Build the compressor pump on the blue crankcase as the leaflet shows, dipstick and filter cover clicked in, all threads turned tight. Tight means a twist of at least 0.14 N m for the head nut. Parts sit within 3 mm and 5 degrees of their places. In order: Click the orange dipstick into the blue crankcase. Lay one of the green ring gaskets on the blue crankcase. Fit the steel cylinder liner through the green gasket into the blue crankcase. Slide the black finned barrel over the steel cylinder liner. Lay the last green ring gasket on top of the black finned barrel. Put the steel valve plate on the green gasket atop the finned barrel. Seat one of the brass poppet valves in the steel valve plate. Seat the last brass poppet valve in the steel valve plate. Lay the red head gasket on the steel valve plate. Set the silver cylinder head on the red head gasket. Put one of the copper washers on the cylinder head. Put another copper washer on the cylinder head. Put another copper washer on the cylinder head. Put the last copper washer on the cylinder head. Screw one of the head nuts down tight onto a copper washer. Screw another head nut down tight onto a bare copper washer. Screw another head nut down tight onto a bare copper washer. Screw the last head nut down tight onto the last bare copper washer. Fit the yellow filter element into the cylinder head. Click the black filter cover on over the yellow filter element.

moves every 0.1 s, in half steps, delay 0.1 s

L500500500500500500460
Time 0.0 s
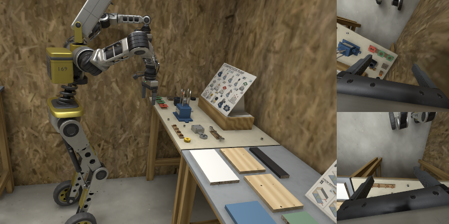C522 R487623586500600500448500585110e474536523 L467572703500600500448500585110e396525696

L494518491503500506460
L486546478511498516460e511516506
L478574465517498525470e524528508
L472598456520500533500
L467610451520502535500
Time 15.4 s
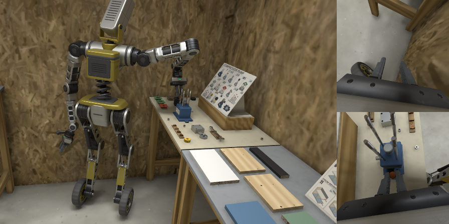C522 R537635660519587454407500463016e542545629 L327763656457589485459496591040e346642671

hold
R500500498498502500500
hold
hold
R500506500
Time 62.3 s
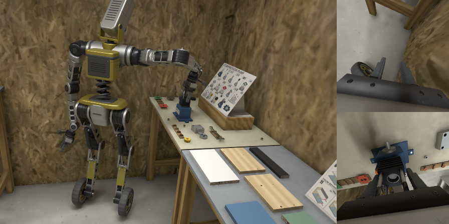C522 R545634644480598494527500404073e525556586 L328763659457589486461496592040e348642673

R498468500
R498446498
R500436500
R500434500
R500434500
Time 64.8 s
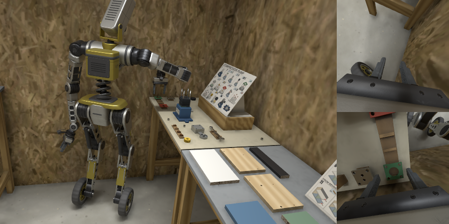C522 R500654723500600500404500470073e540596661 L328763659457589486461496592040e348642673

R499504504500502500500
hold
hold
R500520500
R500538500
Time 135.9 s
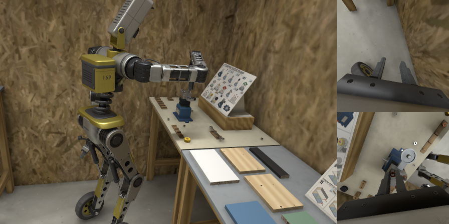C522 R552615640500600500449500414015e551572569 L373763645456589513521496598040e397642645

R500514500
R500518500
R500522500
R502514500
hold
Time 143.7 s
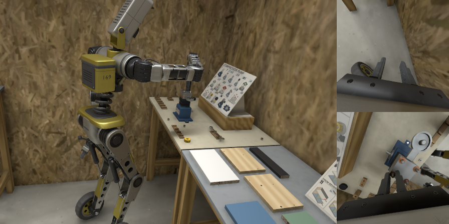C522 R549620651500600500449500414015e546573579 L373763645456589513521496598040e397642644

hold
R500502500500500500511
hold
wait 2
R500488500
R500464500
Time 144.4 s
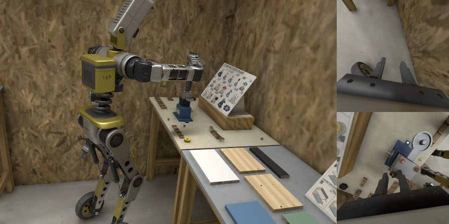C522 R549620651500600500449500414026e546573579 L373763645456589513521496598040e397642644

R495448495500504500500
R485452486500512500500
R468466469500526500500
R446484447500546500500e522498453
R429504429500560500500e524508443
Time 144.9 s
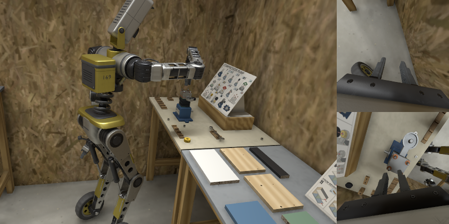C522 R545609647500600500440500420026e548569577 L373763645456589513521496598040e397642644

R419522421500566502500e520518444
R427550430498560502500
R446582447498548502500
R463606464498532502500
R475616476498520502500
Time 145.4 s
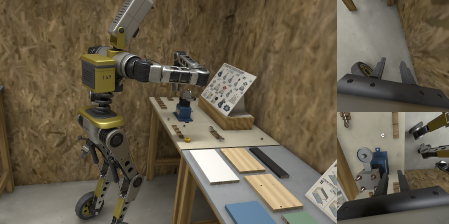C522 R526619629500600501407501462026e552576563 L373763645456589513521496598040e397642644

R483618483500514500500
R485616486500510500500
R488598488500508500500
R490572492500506500500e493528495
R495542495500504500500
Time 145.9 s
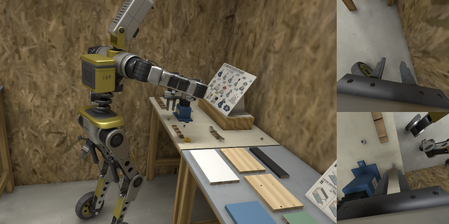C522 R521650624500600500403500475026e551592558 L373763645456589513521496598040e397642644

R498516498
hold
R500500500
hold
R500512500
R500534502
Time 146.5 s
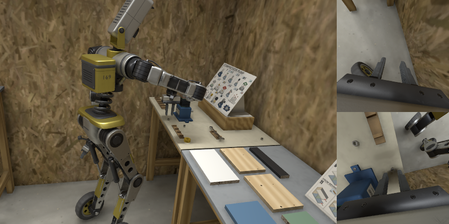C522 R521656624500600500403500477026e550594558 L373763645456589513521496598040e397642644

R500544502
R500538502
R500524500502500500500
hold
hold
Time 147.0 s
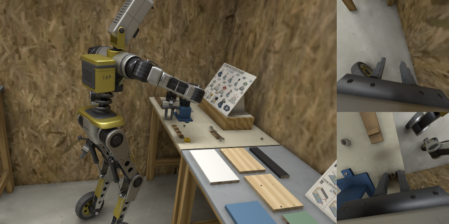C522 R521665624500600500403500477026e548598558 L373763645456589513521496598040e397642644

hold
R500500500500500500474
hold
hold
hold
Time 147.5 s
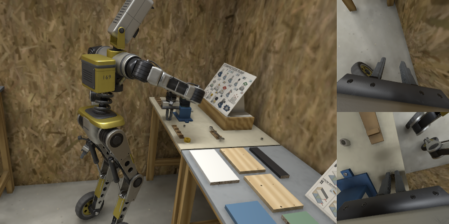C522 R521665624500600500403500477012e548598558 L373763645456589513521496598040e397642644

R500486500
R500460500500498500500
R505432505500482500500
R511412514500456500500
R514398522500434500500
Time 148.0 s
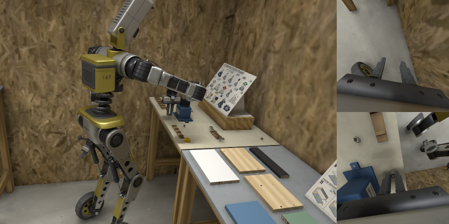C522 R521654625500600501406500467012e550594558 L373763645456589513521496598040e397642644

R517390525498416500500
R521396529498406500500e506436525
R522412531500400500500e502444524
R522424531500398500500e498456523
R522432531500396500500e494464525
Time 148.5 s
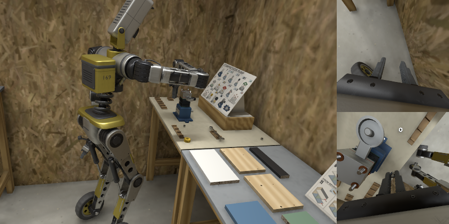C522 R526629631500600500454500411012e552578564 L373763645456589513521496598040e397642645

R524438530500396500500e494466525
R524440530500396500500
R524444530502398500500
R522454531502398500500
R522478531500398498500
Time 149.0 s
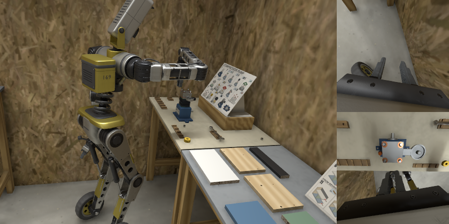C522 R533610641499600500557500418012e550569571 L373763645456589513521496598040e397642644

R522508531500400498500
R521524525500414500500e493504516
R515528518502434500500
R508518511502460500500
R503508506500484500500
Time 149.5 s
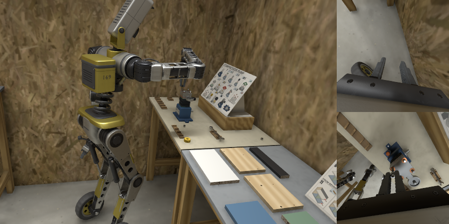C522 R538613647500600500598500482012e548569577 L373763645456589513521496598040e397642644

R500502502
hold
hold
R500506500
R498512500
R500514498
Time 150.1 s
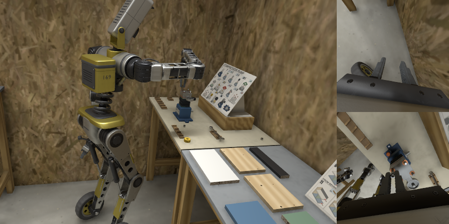C522 R538614648500600500599500486012e547570577 L373763645456589513521496598040e397642644

R500512498
R500512500
R500512500500506500500
R500508500500548500500
R500502498500592500500
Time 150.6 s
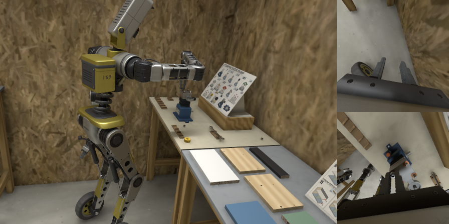C522 R538617648500600500599500484012e548572577 L373763645456589513521496598040e397642644

R500502498500610500500e502500498
R500502498500612500500
R500502498500614500500
R500502498500614500500
R500502498500614500500e500498500
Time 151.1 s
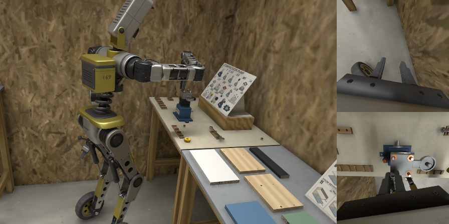C522 R538617648500600500540500408012e548572577 L373763645456589513521496598040e397642644

R500502498498614500500
R499502496498614500500
R499502496500614500500
R497502496498614500500e500500500
R497502496498614500500
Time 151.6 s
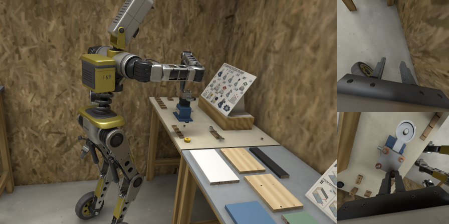C522 R538617648500600501437500422012e548573577 L373763645456589513521496598040e397642644

R497502496500614500500
R497502496498614502500
R497502496498614502500e500502500
R497502496500614500500
R498502498500612500500
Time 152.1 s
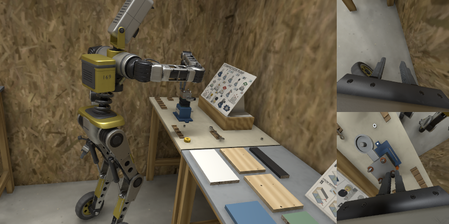C522 R538618648500600500402500521012e548574577 L373763645456589513521496598040e397642644

R498502498500612502500
R498502498500614502500e500502502
R498502498500614502500
R498502498500614502500
R498502498500614502500
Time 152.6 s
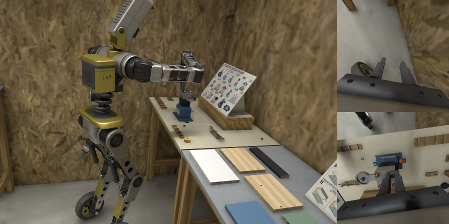C522 R538618648501600500473500596012e547575577 L373763645456589513521496598040e397642645

R498502498500614502500e500502500
R498502500500614502500
R498502500500614502500
R498502500500606502500
R498502500500564500500
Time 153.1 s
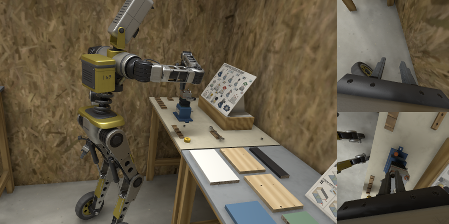C522 R538618648500600500573500568012e547576577 L373763645456589513521496598040e397642644

R498502500500522500500
hold
hold
R498502498500448500510e503492495
R498502498500398500500
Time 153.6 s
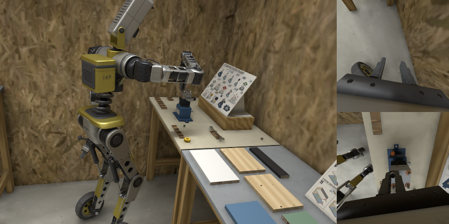C522 R538618648500600500590500544012e547577578 L373763645456589513521496598040e397642644

R500500500500382500500
R502498500500384502500
R500500500500384502500e502492498
R500500500500384500500
R500498500500384500500
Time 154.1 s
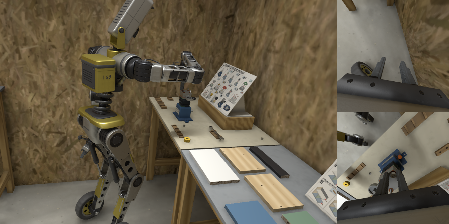C522 R538618647500600500507500600022e547575577 L373763645456589513521496598040e397642645

R500500500500382500500
R500500500500382500500e500492500
R500500500500384500500
R500500500500384500500
R500502500500384500500
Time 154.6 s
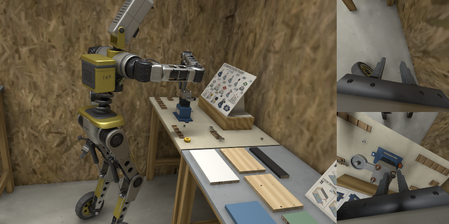C522 R538618647500600500413500550022e548574577 L373763644456589513521496598040e397642644

R500500502500384500500
R500500500500382500500e502490500
R500500500500382500500
R500498500500384500500
R500498500500384500500
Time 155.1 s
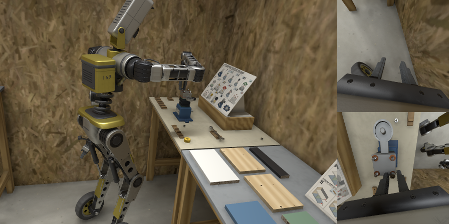C522 R538618648500600500418500443022e548573577 L373763645456589513521496598040e397642645

R500500500500384500500
R500500500500384500500e502494498
R500500500500382500500
R500500500500382500500
R500502500500384500500
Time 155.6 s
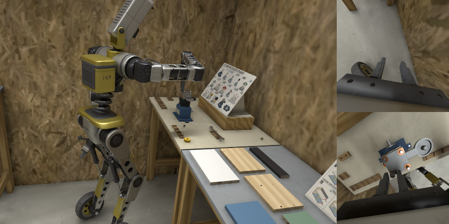C522 R538618648500600500515500401022e548572577 L373763645456589513521496598040e397642645

R500500500500384500500e502494498
R500500500500392500500
R500500500500432500500
hold
hold
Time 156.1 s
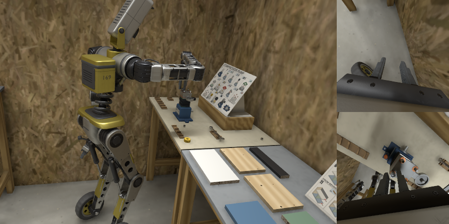C522 R538618647500600499590500456022e548572577 L373763645456589513521496598040e397642645

hold
R500500500500550500478
R500500500502600500500
R500500500502616500500e502498498
R500500500500616500500
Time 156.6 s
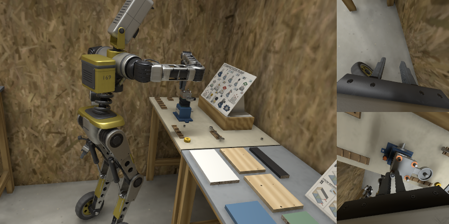C522 R538618648500600500568500427012e548572577 L373763645456589513521496598040e397642645

R500500500500616500500
R500500500500616500500
R500500498500616500500e500500500
R500500498500618500500
R500500498500618500500
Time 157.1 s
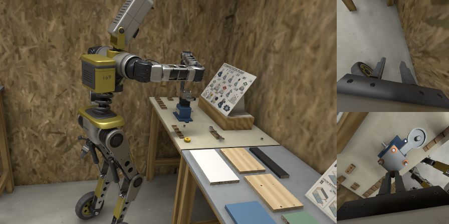C522 R538618648500600500464500407012e548573577 L373763645456589513521496598040e397642645

R500500498500616500500e500500500
R500500498500616500500
R499500496500616500500
R499500496500616500500
R499500496500616502500e502498498
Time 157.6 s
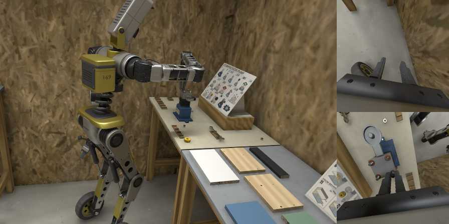C522 R538618648501600500400501492012e547574577 L373763645456589513521496598040e397642645

R497500496500618502500
R497500496500618500500
R497500496500616500500
R497500496500616502500
R497500496500616502500e500500502
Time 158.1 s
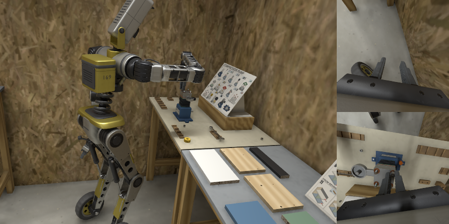C522 R538618648501600500449500586012e547574577 L373763645456589513521496598040e397642644

R498500498500616502500
R496500499500616502500
R496500499500616500500
R496500499500616500500
R498500498500608500500e500502500
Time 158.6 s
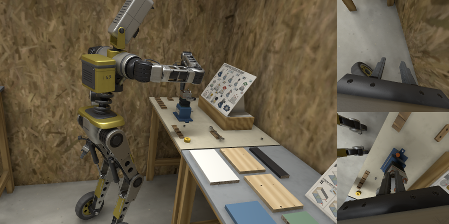C522 R538618648500600500555500583012e547576577 L373763645456589513521496598040e397642644

R498500500500566502500
R498500500500522500500
hold
hold
R498500500500450500510
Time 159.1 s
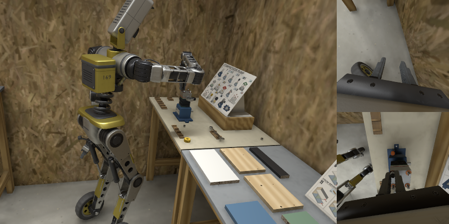C522 R538618647500600500590500545012e547576577 L373763645456589513521496598040e397642644

R498500500500400500500
R498500500500384500500
R500500500500384500500e502490498
R502500500500384500500
R502500500500384500500
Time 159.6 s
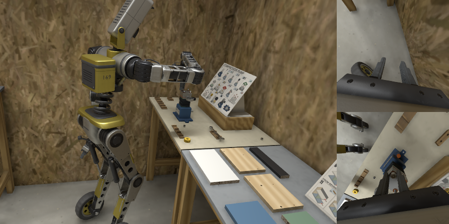C522 R538618648500600500529500596022e547575577 L373763645456589513521496598040e397642644

R500500500500384500500
R500500500500382500500
R500500500500382500500e502488500
R500500500498384500500
R500498500500384500500
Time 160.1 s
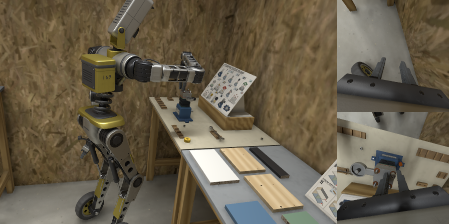C522 R538618648500600500426500567022e548574577 L373763645456589513521496598040e397642644

R500500500500384500500
R500500500500384500500
R500500500500382500500
R500500500500382500500e500492500
R500500500500384500500
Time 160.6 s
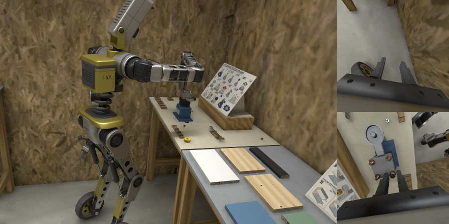C522 R538618648500600500407500463022e548574577 L373763645456589513521496598040e397642645

R500500500500384500500
R500500500500384500500
R500500500500384500500e500494500
R500500500500382500500
R500500500502382500500
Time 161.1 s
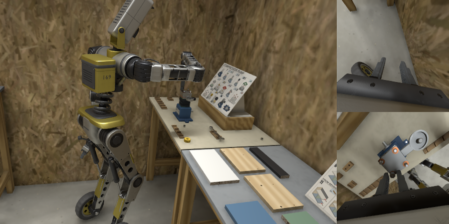C522 R538618648500600500493500400022e548573577 L373763645456589513521496598040e397642644

R500500500500384500500
R500500500500384500500e502494500
R500500500500392500500
R500500500500432500500
hold
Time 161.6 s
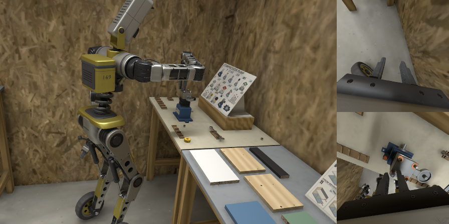C522 R538618647500600500585500448022e548572577 L373763645456589513521496598040e397642644

hold
hold
R500500500500550500478
R500500500500600500500
R500500500500616500500e500498498
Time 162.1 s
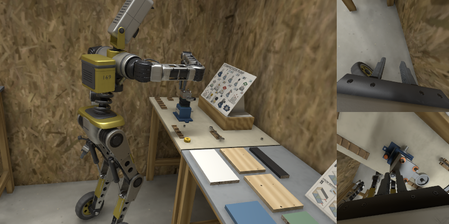C522 R538618648500600500582500443012e548572577 L373763645456589513521496598040e397642644

R500500500500616500500
R500500500500616500500
R500500500500616500500
R500500498500618500500e502498500
R500500498498618500500
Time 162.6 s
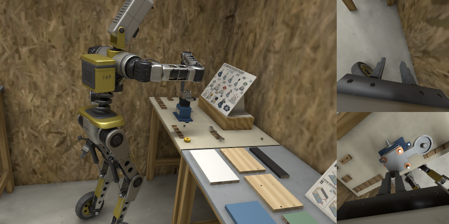C522 R538618648500600500486500401012e548573577 L373763645456589513521496598040e397642644

R500500498498616500500
R500500498498616500500
R500500498500616500500
R500500498500616500500e500498500
R499500496498618500500
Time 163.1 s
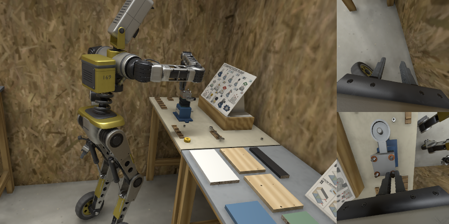C522 R538618648500600500405500470012e547574577 L373763645456589513521496598040e397642645

R499500496498618500500
R497500496500616502500
R497500496500616502500e500504502
R498500498500616502500
R498500498500616502500
